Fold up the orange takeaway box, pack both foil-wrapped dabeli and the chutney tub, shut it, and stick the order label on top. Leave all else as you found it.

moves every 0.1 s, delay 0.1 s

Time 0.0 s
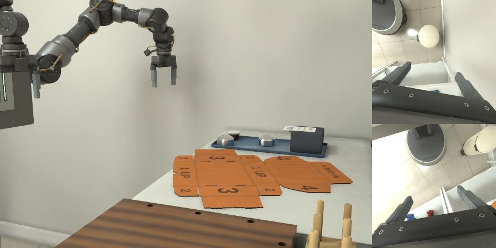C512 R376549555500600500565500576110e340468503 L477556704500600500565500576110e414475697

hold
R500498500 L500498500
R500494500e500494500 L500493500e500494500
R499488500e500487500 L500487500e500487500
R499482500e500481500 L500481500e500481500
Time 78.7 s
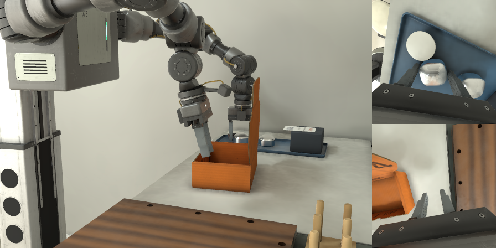C512 R513574493525597494475500403031e480477447 L556604651500600500598500480072e513501679

L500500500500500500497
hold
L499500500500500500497
hold
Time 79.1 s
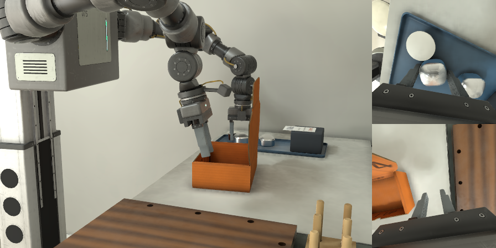C512 R513574493525597494475500403031e480477447 L556604651500600500598500480063e513501679

L500500500501500500497
hold
L500500499500500500500
L500500499500500500497
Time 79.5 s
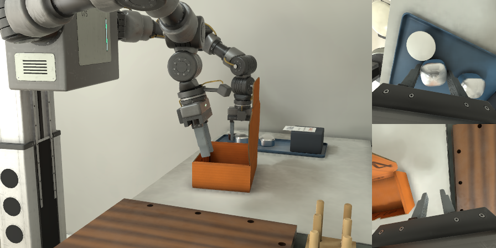C512 R513574493525597494475500403031e480477447 L556604651500600500598500480062e513501679

hold
hold
L500489500
L500476500
L500462500
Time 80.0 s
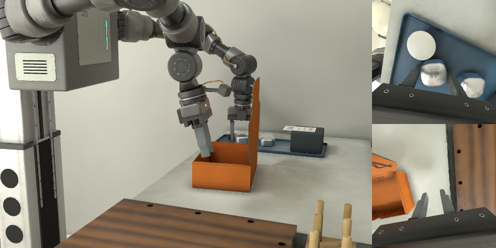C512 R513574493525597494475500403031e480477447 L556602650500600500598500480061e513500679

L499454498e495473507
L496456486e499475501
L493465472e504481494
L490481459e510490485
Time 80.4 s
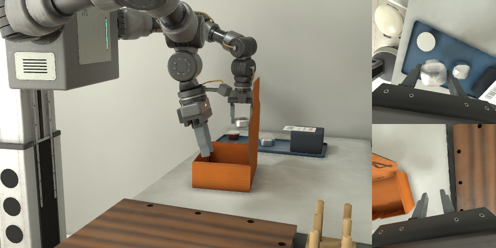C512 R513573493525597494475500403031e480477447 L555584648500600500598500480061e511490682

L489494452500501500500e514492478
L488500448e517493471
L487500449e516496471
L487500449e516499468
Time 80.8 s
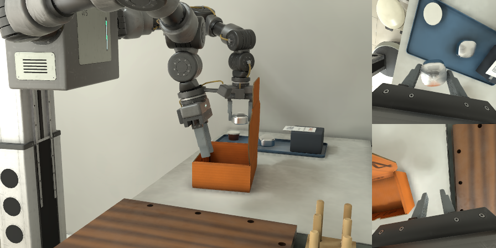C512 R513574493525597494475500403031e480477447 L550580629500600500598500479061e517486673

L487501449500501501500e516501466
L487500448e515502463
L487500449e513502462
Re501496502 L487500448499501500500e511500458
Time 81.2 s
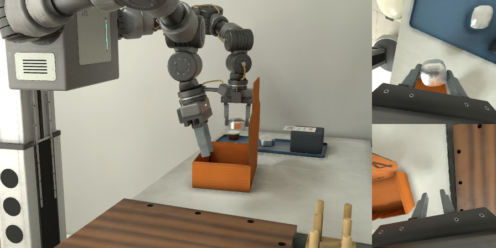C512 R513574493525597494475500403031e480477447 L544580603500600501598500478061e525487653

L487500447e510493453
L487501449e508494453
L487500450e505499454
L488500448500501500500
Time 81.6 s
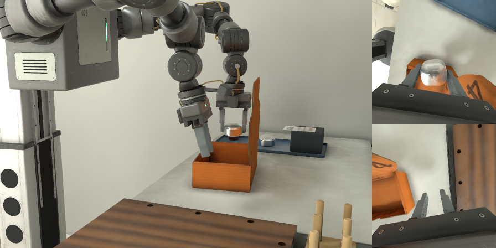C512 R513573493525597494475500403031e480476448 L538580581500600500597500477061e528485632

L487501448
L487500449
L487500450
L487500448499501500500
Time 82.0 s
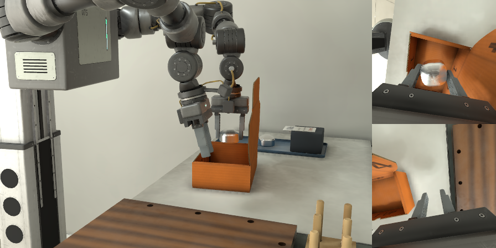C512 R513574493525597494475500403031e480476448 L532581558500600500597501477061e527488611

L488500450e489501453
L489500456
L491499465
L494499480
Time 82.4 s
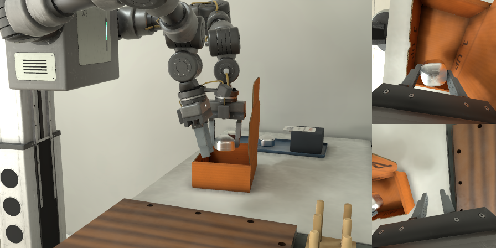C512 R513574493525597494475500403031e480476448 L528581540499600500597501476061e523488596

L498500494
hold
hold
hold
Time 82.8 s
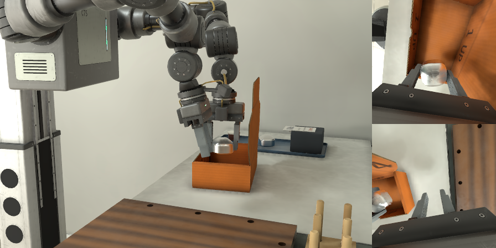C512 R513574493525597494475500403031e480476448 L526581534499600500597500476061e521489591

hold
L502510500500501500500
L503522501
L503532501
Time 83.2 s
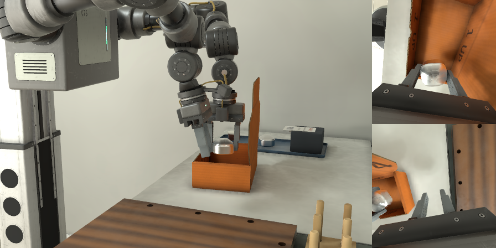C512 R513574493525597494475500403031e480476448 L527583534500600500597500475061e521490591

L501537500
L500533500
L499524500
L500516500500500499500
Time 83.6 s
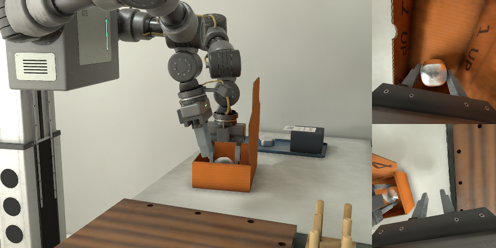C512 R513574493525597494475500403031e480476448 L527597534499600500597501475061e520500589

L500511500
L500508500
L500506500
L500503500
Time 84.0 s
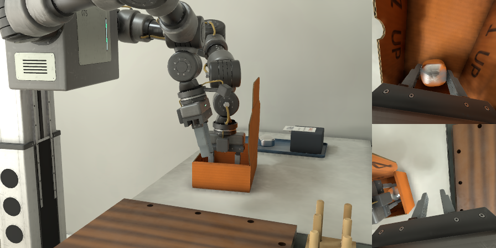C512 R513574493525597494475500403031e480476448 L527603534500600500597500475061e519505588

hold
hold
L500499500500500500514
hold
hold
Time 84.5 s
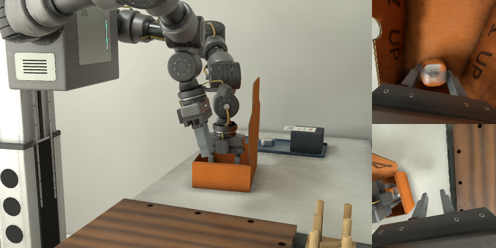C512 R513574493525597494475500403031e480476448 L527604534500600500597500475061e519505588

hold
hold
hold
L499497500
L499483500e503486500
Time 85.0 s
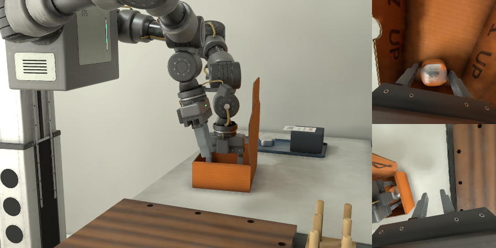C512 R513574493525597494475500403031e480476448 L527604534500600500597500475075e519505588

L500466501e505472505
L500454502
L501451506
L505462522
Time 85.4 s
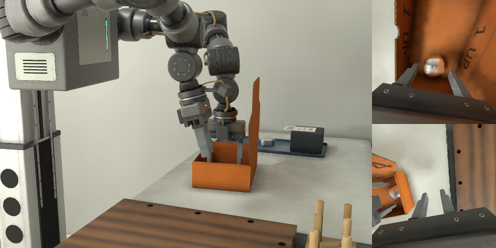C512 R513574493525597494475500403031e480476448 L527588535500600500597500475075e522492591

L510477540
L512490551
L512498554
L512500555e507494549
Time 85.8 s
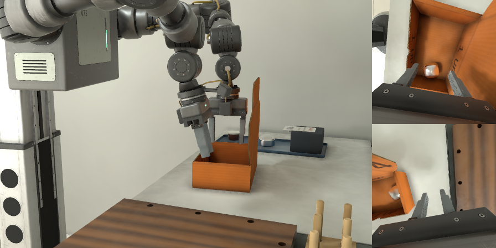C512 R513574493525597494475500403031e480476447 L532579552500600500597500475075e527487611

L511500553
L511500552
L512501553
L512500555
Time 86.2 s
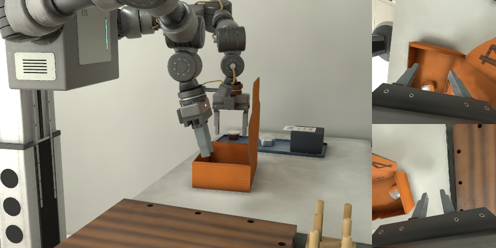C512 R513574493525597494475500403031e480476448 L536579573500600500597500475075e528485628

L512500555e493495547
L513500554500502500500
L514499551501504500500
L517500548501510499500
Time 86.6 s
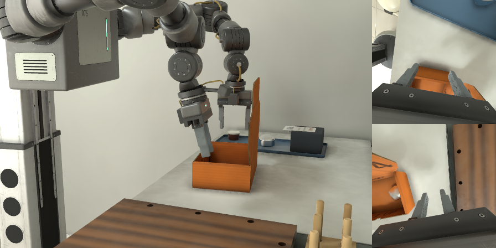C512 R513574493525597494475500403031e480476448 L542579597500600499596500474075e526484649

L520501541501515498500
L520501534502518498500
L518500526502519498500e496493508
L517500521502519498500
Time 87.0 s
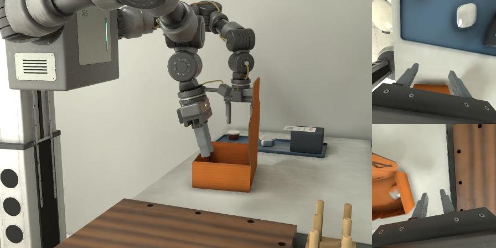C512 R513574493525597494475500403031e480476448 L551580616502600501587499451075e521482662

L516500518502518497500
L516500516501518497500
L516500514501519498500
R500500501 L515501514502519498500
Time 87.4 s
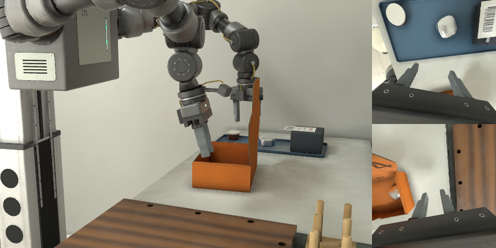C512 R513574493525597494475500403031e480476448 L558580624506600502570497429075e520481664

L515501514502519497500
L516500513501519497500e498505506
L516500512501518498500e498506506
L515501513502518498500
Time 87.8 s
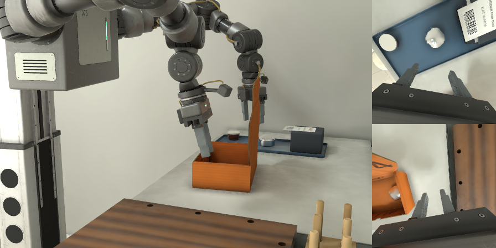C512 R513574493525597494475500403031e480476448 L565580630510599502547497412075e519482666

L515501513502519498500
L515500513501519498500e497504507
R499500499 L515500513501519498500e497505507
L515501513501519497500e498504505
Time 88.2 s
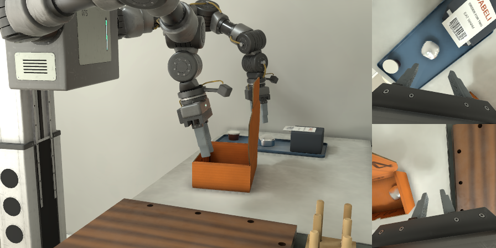C512 R513574493525597494475500403031e480476448 L572581636513599501520498402075e519484668

R500499500 L515502512501518497500
L513508511502516498500
L510512509502513499500
L506509505501507499500
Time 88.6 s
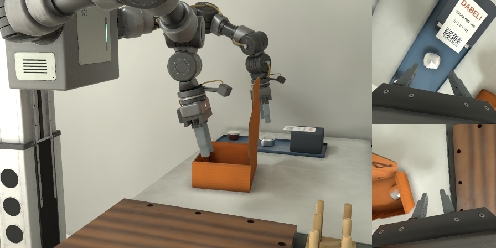C512 R513573493525597494475500403031e480476448 L578583641516599499495500400075e519486668

hold
hold
hold
hold
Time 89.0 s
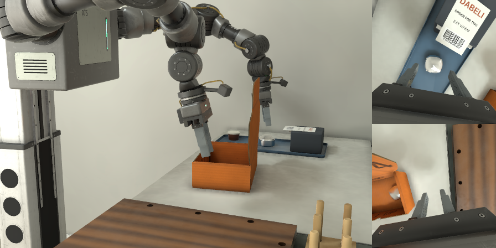C512 R513574493525597494475500403031e480476448 L579584642517599499491500400075e519486668

L503512499500496500500
L505525499500492500500
L503535500
L501537500
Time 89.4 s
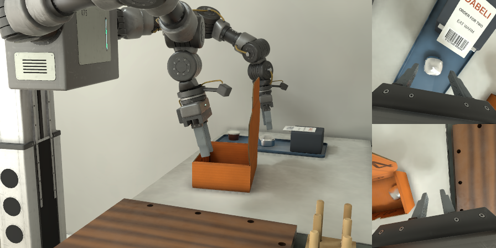C512 R513574493525597494475500403031e480476448 L580591641517599500498500400075e521493664

R500500501 L499530502
L500519501
L500509500
R499500499 L499503499
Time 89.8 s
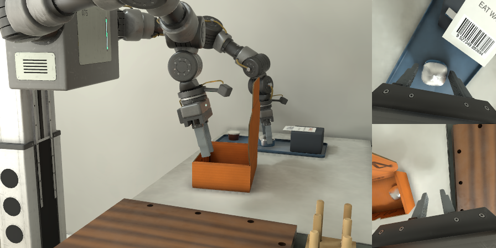C512 R513574494525597494475500403031e481476448 L581603642517599500498500400075e521499662

hold
hold
L500499500500500500497
hold
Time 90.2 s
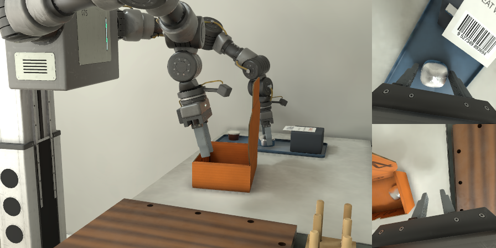C512 R513574493525597494475500403031e480476448 L580603641517599500498500400075e521500662

hold
L500500500500500500497
hold
L500500500500500500497
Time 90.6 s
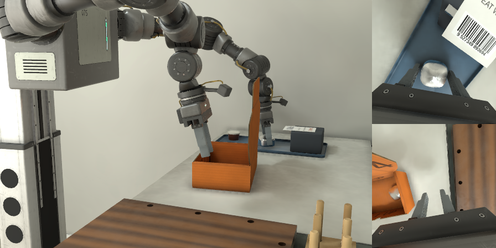C512 R513574493525597494475500403031e480476448 L580603641517599500498500400069e522500662

hold
L500500500500500500497
hold
L500500500500500500497
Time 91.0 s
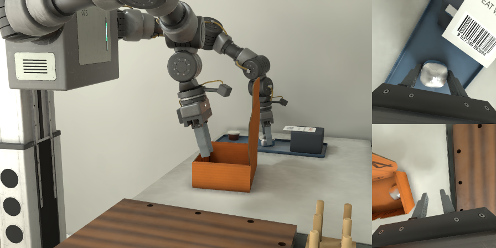C512 R513574493525597494475500403031e480476448 L581603641517599500498500400063e522500662

hold
L499499500500500500497
hold
L500499500500499500497
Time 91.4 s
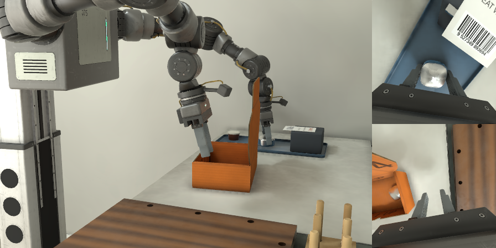C512 R513574493525597494475500403031e480476448 L580603641517599500498500400058e522500662

hold
hold
L500500500
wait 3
L500488500
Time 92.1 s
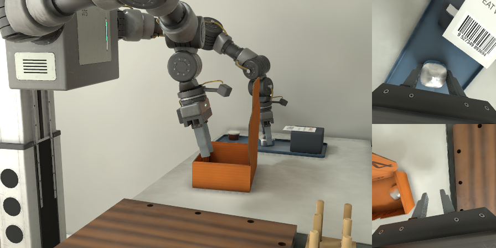C512 R513574493525597494475500403031e480476448 L581603641517599500499500400057e522500662

L500475500
L500461499
L498452498500499500500
L492457494500492500500
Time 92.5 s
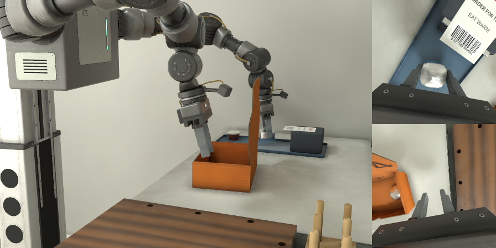C512 R513574493525597494475500403031e480476448 L581591641517598500499500400057e520490666

L486470489500485500500
L483484487500482500500
L483493486500482501500
L483498486500481501500
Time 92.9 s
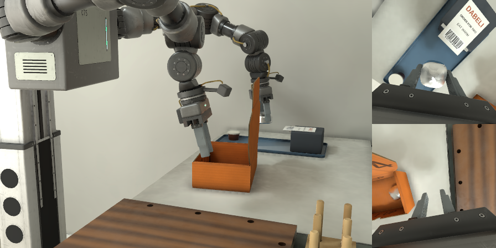C512 R513574493525597494475500403031e480476448 L574580637517598504521500402057e519485668

L483500486500481500500
R500500500 L483500486500481500500
L482499486500481500500
L483500485500481500500
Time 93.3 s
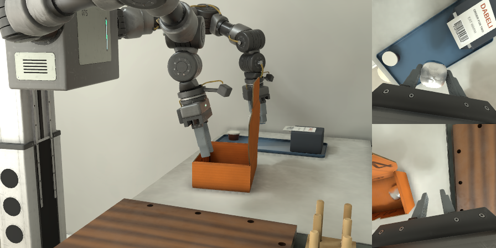C512 R513574493525597494475500403031e480476448 L567579631516598508548500412057e520486666

L483500485500481501500
L483500486500482501500e505499488
L483499486500482500500e504497490
L483499484500481500500e505493486
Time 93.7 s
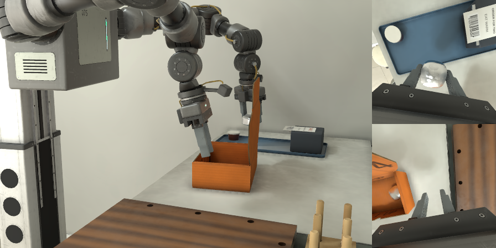C512 R513574493525597494475500403031e480476448 L560580625512599512570500429057e522486662

L482499483500481500500e506493482
L481500480500481500500e506490480
L481500477500481500500e506491478
L480499471500481500500e507496474
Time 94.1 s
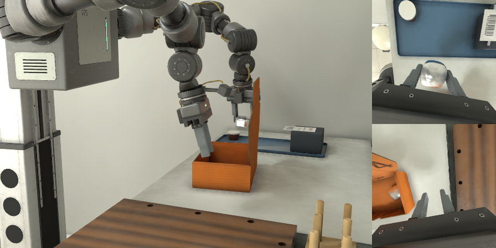C512 R513574493525597494475500403031e480476448 L552580616509598515588500452057e524482653

L479500463500482501500e508495465
L481501456500487501500e508495458
L482501450500492500500e507498454
L485501447500496500500e504496450
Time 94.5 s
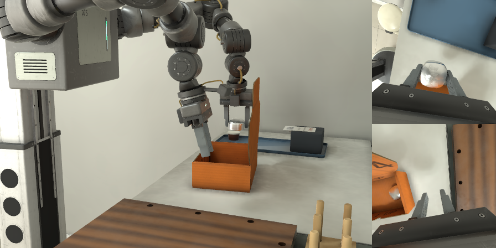C512 R513574494525597494475500403031e480476448 L544580602505599517596500472057e527481641

L487501447e501497448
L488500447e498500449
L489500447e496503451
L489501448e493504451
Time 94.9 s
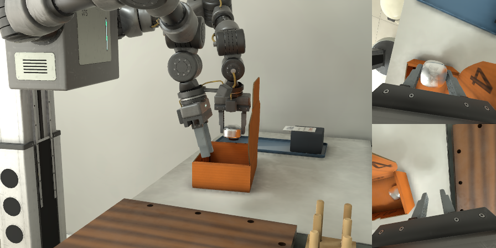C512 R513574493525597494475500403031e480476448 L537580576504598517597500475057e527481613

L488501447e490505450
L489501453e487499453
L492500462e487495462
L495499479
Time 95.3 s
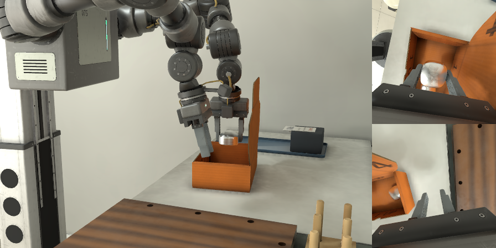C512 R513574493525597494475500403031e480476448 L533581557504598517597501475057e523481597

L498499493
hold
hold
L500500501
